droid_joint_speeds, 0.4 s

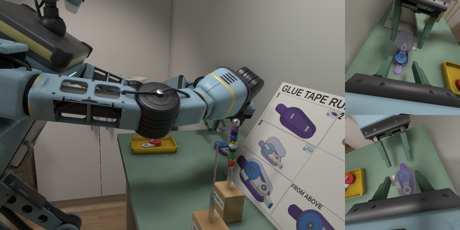R joints 111 4 -60 43 -89 81 -57, 672 21 87, -2 59 -81, 100 2 -1, 65. L joints 92 23 -43 64 -82 73 -60, 665 83 63, 10 -83 -54, -99 -11 0, 53. Torso joints 331. Camera 362 -817 367, 14 95 -27, 99 -13 5

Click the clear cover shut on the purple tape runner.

[-0.14, -0.06, -0.06, -0.03, -0.05, -0.16, -0.03, 0.50, -0.01, 0.02, 0.02, 0.00, 0.02, 0.01, -0.01, 0.51, 0.000]
